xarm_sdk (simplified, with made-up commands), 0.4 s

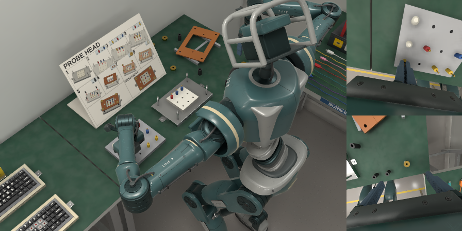R 301 -340 140, 1 1 -100, 0 -100 -1, 110. L 311 361 44, -1 0 -100, 0 -100 0, 3. Base. Camera -385 871 1357, 43 -45 -78, -74 -68 -1
right.set_servo_cartesian([301.2, -339.9, 140.1, -179.7, -0.3, -0.1])
right.set_gripper_position(850)
left.set_servo_cartesian([310.6, 361.3, 44.2, 179.9, 0.5, 0.0])
left.set_gripper_position(25)
base.move(0.0, 0.0, 0.0)

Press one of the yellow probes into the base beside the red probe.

right.set_servo_cartesian([301.3, -340.2, 140.2, -179.7, -0.3, -0.1])
left.set_servo_cartesian([313.3, 350.3, 76.8, 179.9, 0.4, 0.1])
left.set_gripper_position(2)
base.move(-0.2, 0.1, 0.0)
